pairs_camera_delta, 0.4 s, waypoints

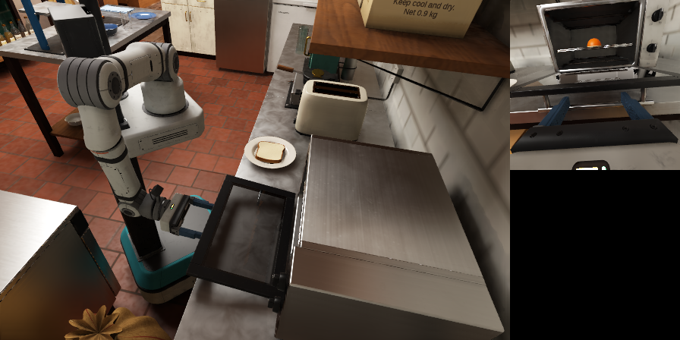R -136 147 840, 97 24 -4, -19 64 -74, 96. Camera 1525, 5 -74 -67

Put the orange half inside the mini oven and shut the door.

position x=+20 y=+5 z=-1 rotation rx=+0.0 ry=+0.0 rz=+0.3
